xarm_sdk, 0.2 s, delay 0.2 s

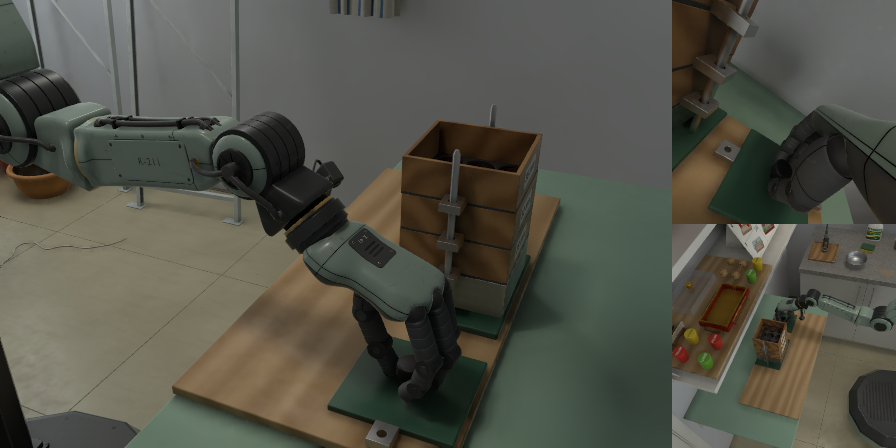R 750 -152 45, 16 -4 -99, 96 -24 17, 21, tips 20 34 148, 27 76 150, 5 72 150, -16 69 145. Camera 834 -694 505, -25 84 -48, 96 28 -1
arm.set_servo_cartesian([749.7, -152.4, 44.7, 170.4, -0.2, 75.9])
arm.set_gripper_position(152)
arm.move_thumb(20.1, 34.3, 148.1)
arm.move_index(27.3, 75.9, 149.7)
arm.move_middle(5.4, 72.2, 149.9)
arm.move_ring(-16.1, 68.8, 145.4)

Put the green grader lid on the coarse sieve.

arm.set_servo_cartesian([750.2, -153.3, 64.8, 170.3, -0.1, 76.0])
arm.set_gripper_position(43)
arm.move_thumb(21.0, 53.1, 142.5)
arm.move_index(26.5, 63.9, 146.5)
arm.move_middle(5.8, 65.2, 147.5)
arm.move_ring(-16.1, 68.4, 145.4)
